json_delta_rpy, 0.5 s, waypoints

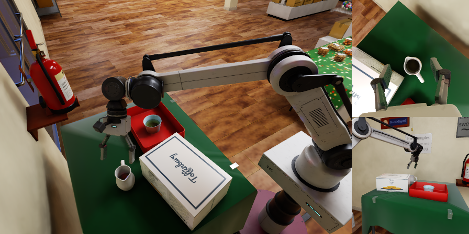R 783 -355 1132, 29 37 -88, 78 -62 0, 88. Camera 807 94 1710, -37 -63 -68, -86 50 0

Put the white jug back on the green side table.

{"done": true}
